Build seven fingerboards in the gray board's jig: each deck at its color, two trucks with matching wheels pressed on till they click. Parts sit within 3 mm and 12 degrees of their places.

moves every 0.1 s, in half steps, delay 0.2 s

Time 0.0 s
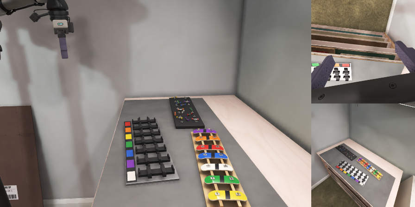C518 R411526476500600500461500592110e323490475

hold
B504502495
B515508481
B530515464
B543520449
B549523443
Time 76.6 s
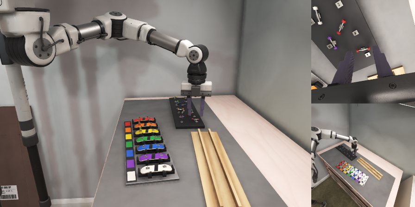C518 R536584462500600501597500478035e458498498

R500514498500500500466
R500508500
hold
hold
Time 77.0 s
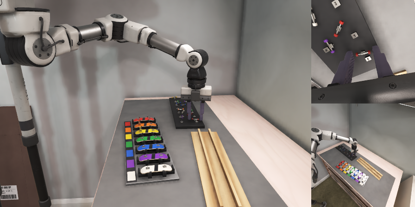C518 R536588462500600501597500477035e459500498

hold
hold
R500498500
R500490500
R500478500500502500500
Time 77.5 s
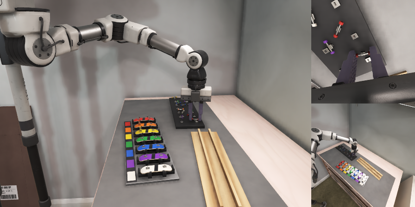C518 R536588462501600501597500477025e459500498

R492460500500512500500
R476448499500526500500
R442450500500542500500
R410464502500554502500
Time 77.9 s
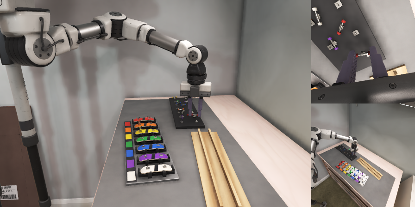C518 R535582462501600501596500472025e458498498

R392480502498558502500
R384492501498558502500
R382500501500558500500
R380502501500560500500
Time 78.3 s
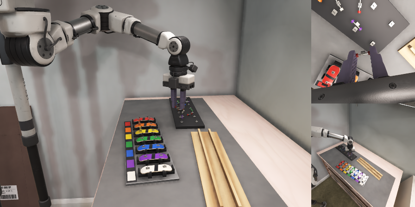C518 R516576462501600500578500438025e444491504

R384504501500560502500
R390508501500558502500
R410520500500558502500
R436528499500554502500
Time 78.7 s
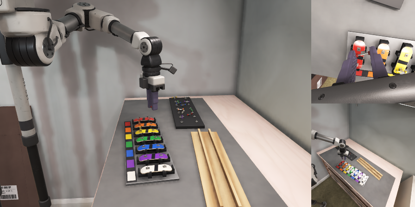C518 R492576462501600501545500411025e424487510

R468530499500536502500
R490526500500514500500
R498516500
hold
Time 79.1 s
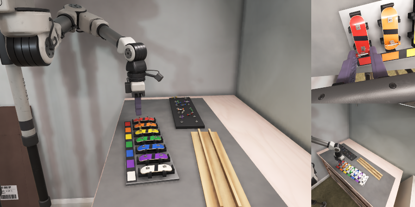C518 R480582462500600501515501401025e414489512

hold
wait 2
R500504500
R500506500
R500510500
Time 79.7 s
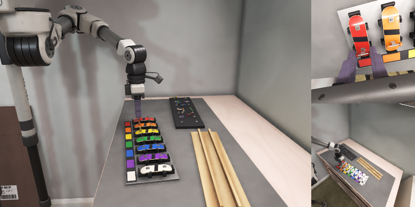C518 R480583462500600501515501401025e414490512

R500510500
hold
hold
hold
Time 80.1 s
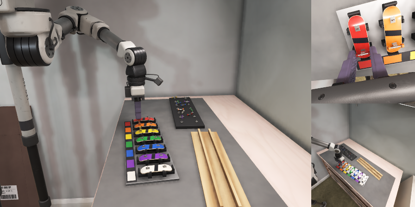C518 R480585462500600501515501401025e414491512

R500504500
R500510500
R500514500
R500516500
R500518500
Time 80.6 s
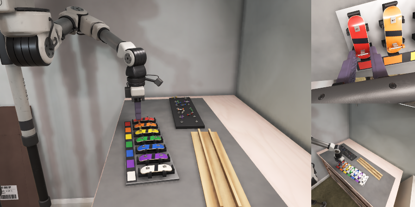C518 R480585462500600501515501401025e415491512

hold
R500510500
R500502500500500500510
R500500500
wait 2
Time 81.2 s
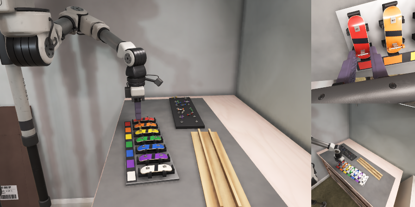C518 R480585462500600501515501401025e414491512

hold
hold
R500498500
R500488500
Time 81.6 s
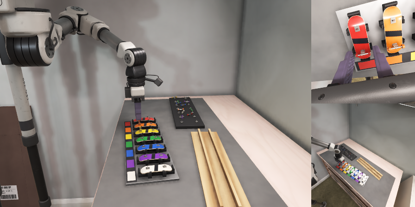C518 R480585462501600501515501401035e414491512

R502476502500506500500
R518464511500532500500e494490498
R539460524500558502500
R568468543500570502500
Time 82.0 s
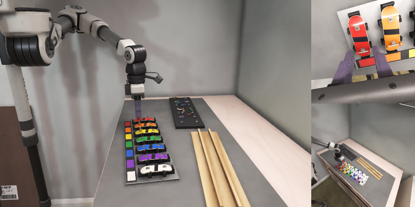C518 R481582462501600501511501401035e414490512

R590482558500574500500
R601494566500574500500
R603498566500574500500
R603502566500574500500
